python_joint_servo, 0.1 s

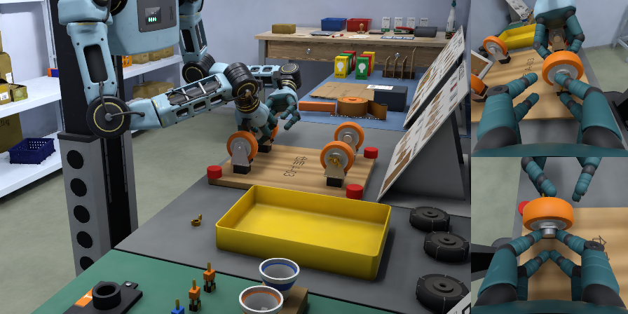R joints 9 13 -36 107 46 -80 41, 379 45 918, 1 64 -77, 100 -1 0, 17, tips 18 -17 131, 19 16 131, -19 6 131, -19 -7 130. L joints -5 18 3 99 84 -87 -7, 400 130 933, 8 -91 -40, -98 0 -20, 24, tips 19 14 129, 19 -25 131, -19 -25 131, -19 25 131. Torso joints 802. Base. Camera 781 -1176 1316, -34 88 -34, 93 36 -1
right.servo_j([0.163, 0.223, -0.621, 1.868, 0.808, -1.390, 0.724])
right.gripper.move(0.017)
right.move_thumb(0.018, -0.017, 0.131)
right.move_index(0.019, 0.016, 0.131)
right.move_middle(-0.019, 0.006, 0.131)
right.move_ring(-0.019, -0.007, 0.130)
left.servo_j([-0.095, 0.313, 0.053, 1.725, 1.471, -1.517, -0.128])
left.gripper.move(0.024)
left.move_thumb(0.019, 0.014, 0.129)
left.move_index(0.019, -0.025, 0.131)
left.move_middle(-0.019, -0.025, 0.131)
left.move_ring(-0.019, 0.025, 0.131)
torso.move(0.802)
base.move(0.000, 0.000, 0.000)

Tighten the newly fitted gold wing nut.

right.servo_j([0.165, 0.219, -0.624, 1.866, 0.804, -1.389, 0.729])
right.gripper.move(0.002)
right.move_thumb(0.019, -0.012, 0.130)
right.move_index(0.017, 0.012, 0.130)
right.move_middle(-0.019, 0.002, 0.129)
right.move_ring(-0.019, -0.003, 0.129)
left.servo_j([-0.107, 0.311, 0.051, 1.736, 1.469, -1.517, -0.129])
left.gripper.move(0.044)
left.move_thumb(0.020, 0.036, 0.132)
